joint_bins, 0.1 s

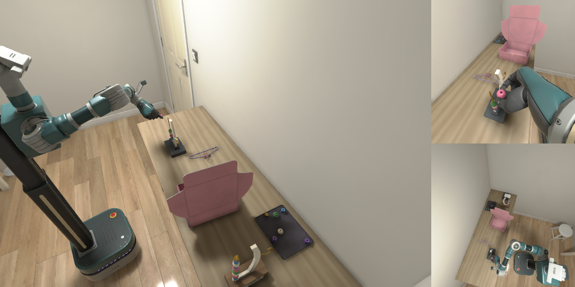R joints 107 10 -118 89 -108 101 6, 619 -56 247, 60 -8 -80, -14 -99 0, 9, tips 15 30 124, 16 63 125, 7 45 63, -10 43 55, -22 42 51. Torso joints 724. Base. Camera 238 -1206 1000, 42 63 -65, 81 -58 -4

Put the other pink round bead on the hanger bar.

127 127 127 123 127 127 124 0 128 128 128 128 128 128 128 128 128 128 128 128 128 128 128 128 128 128 128
